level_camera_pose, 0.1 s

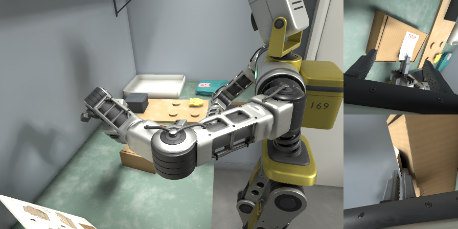R -75 553 797, -90 24 37, 22 97 -9, 7. L -188 433 677, 13 81 57, 17 -59 79, 90. Base. Camera 643, -3 50 87, 100 6 0
R481638449410524537522597491007 L453608419513581557517441579090 B500500500

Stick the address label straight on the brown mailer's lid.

R481637449410524537523597491013
